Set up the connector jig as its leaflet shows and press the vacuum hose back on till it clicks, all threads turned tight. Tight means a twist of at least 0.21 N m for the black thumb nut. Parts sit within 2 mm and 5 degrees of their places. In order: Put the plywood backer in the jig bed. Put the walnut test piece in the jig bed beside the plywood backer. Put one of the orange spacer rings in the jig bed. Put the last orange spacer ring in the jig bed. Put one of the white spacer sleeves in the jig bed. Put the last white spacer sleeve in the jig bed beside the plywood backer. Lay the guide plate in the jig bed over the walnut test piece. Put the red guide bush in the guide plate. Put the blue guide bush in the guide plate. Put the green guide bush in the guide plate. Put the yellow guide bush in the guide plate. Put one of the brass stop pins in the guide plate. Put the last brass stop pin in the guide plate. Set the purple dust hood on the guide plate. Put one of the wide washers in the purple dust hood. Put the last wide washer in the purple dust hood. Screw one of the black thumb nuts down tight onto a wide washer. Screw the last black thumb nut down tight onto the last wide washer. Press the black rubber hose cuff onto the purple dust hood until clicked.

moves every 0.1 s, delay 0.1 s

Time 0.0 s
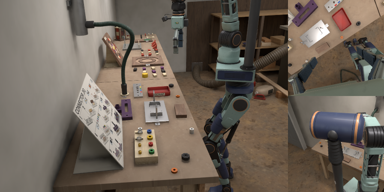C523 R544584595500600501529500596138e617494639

hold
R497502501500498500500
R492504503500494499500
R489508509499490498500
R488514517499486497460
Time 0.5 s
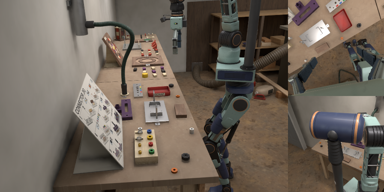C523 R542585596501600500523499597138e616495639

R489518526500484497460
R492520531500483497460
R495521535500483497460
R497522538500483497460
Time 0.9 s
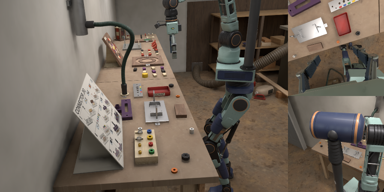C523 R539592606505600500502500600119e612496639

R498522537501484497467
R499520535501485497500
R499516529501487498500
R500512522501491499500
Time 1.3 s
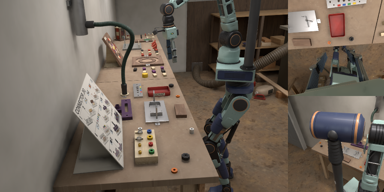C523 R538603623510599502475500597072e609496641

R500507512501495499500
hold
hold
hold
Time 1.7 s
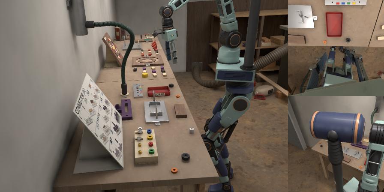C523 R539605628512599504468500595072e607496642

hold
hold
B501502502
B505506507
B511512514
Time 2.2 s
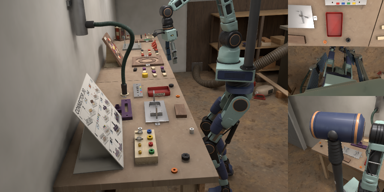C523 R539605628511599504468500595072e607496641

B516519521
B520525528
B523529532
B526532536
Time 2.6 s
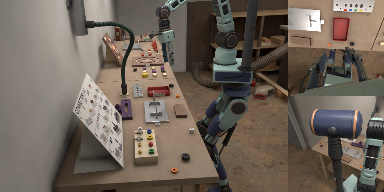C523 R532605616511599505463500593072e599496634

B528535538
B528535539
B528536540
B527534538
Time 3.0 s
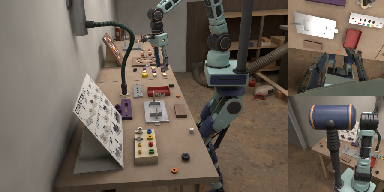C523 R520605593510599506452500588072e585496618

B526532535
B522527530
B519523526
B514517520
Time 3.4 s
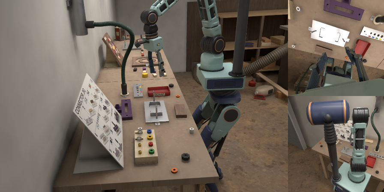C523 R513605572510599507444500583072e574496602

B509512513
B504505506
hold
hold
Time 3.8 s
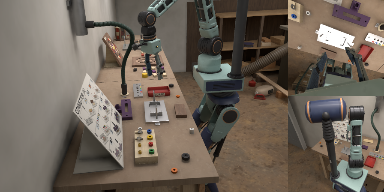C523 R510605560510599508440500580072e570496595

hold
hold
hold
R491504503500496499500
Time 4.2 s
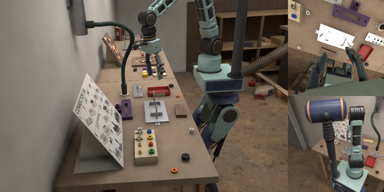C523 R510605560509599507440500580072e570496596

R481508506501492499500
R469513509502488498500
R462516511502485498500
R457518512503483499500
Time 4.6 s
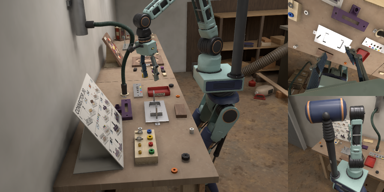C523 R504607562510599509433500575072e564499593

R456519513503483499500
R457519513503483499500
R458518513503483499500
R457518513503482500500
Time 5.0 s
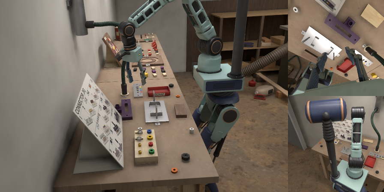C523 R484616569511598517415500553072e548507588

R456519513503482500500
R456520513503482500500
R456520512503483501500
R457519513503483501500
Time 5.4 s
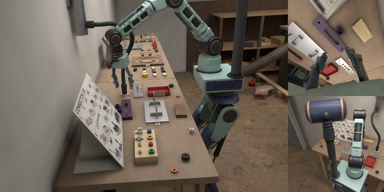C523 R465625576508597524404501528072e533518586

R456520513503482501500
R456521512503483501500
R457521512503483502500
R459521512503483502500
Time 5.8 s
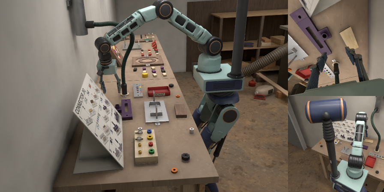C523 R449632581502596529400501506072e521531586

R464520510503485502500
R474517507502489502500
R484512504501494502500
R493505501500497501500
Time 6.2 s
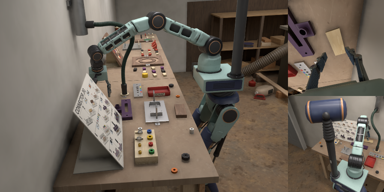C523 R431642587494594533402500481072e514543587

R498502500500499501500
hold
hold
R500509499500501500500
